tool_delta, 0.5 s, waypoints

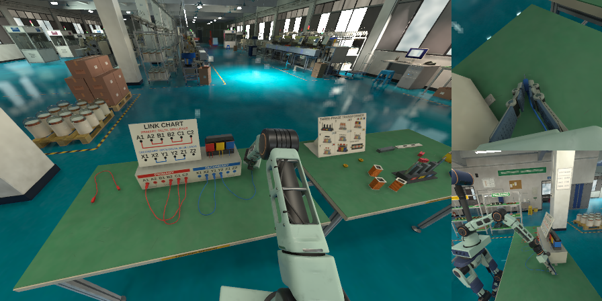R 190 725 754, 21 80 56, 93 1 -36, 12. Base. Camera 751, 0 61 79, 100 0 0

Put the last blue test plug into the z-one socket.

R484523448502500497488 B500500500
